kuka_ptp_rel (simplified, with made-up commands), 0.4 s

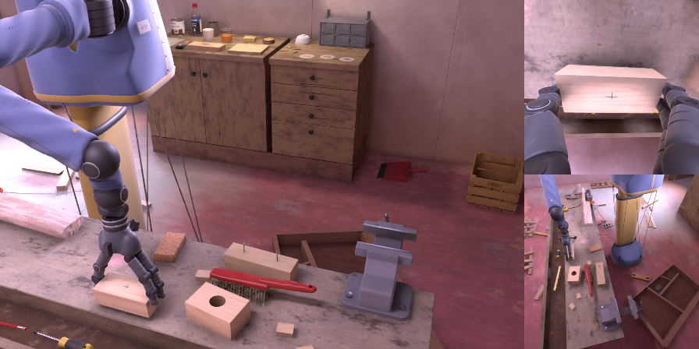R joints 87 101 -113 104 -62 -13 99, 394 -833 927, 5 -12 -99, 99 -14 6, 152, tips 0 -90 176, 15 89 177, -15 88 178. Torso joints 879. Camera 961 -1670 1775, -21 85 -49, 97 22 -3

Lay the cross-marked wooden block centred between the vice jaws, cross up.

PTP_REL {A1 0.45, A2 1.89, A3 5.84, A4 2.11, A5 -6.44, A6 0.74, A7 0.75}
GRIP(141.0)
